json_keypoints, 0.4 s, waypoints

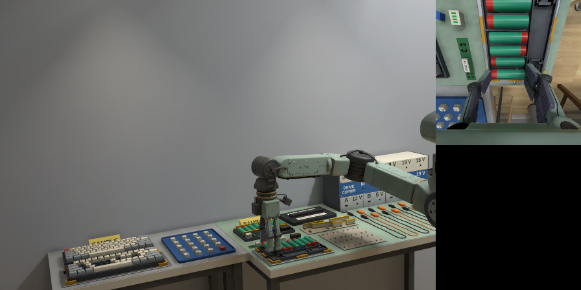R 655 322 845, 0 0 -100, -97 25 0, 64. Camera -548 1328 1453, 81 -56 -18, -58 -82 -6
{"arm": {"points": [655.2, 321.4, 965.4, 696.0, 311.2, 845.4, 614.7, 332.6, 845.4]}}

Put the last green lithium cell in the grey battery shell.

{"arm": {"points": [656.8, 321.2, 955.8, 695.6, 311.7, 835.9, 618.6, 331.9, 835.8]}}
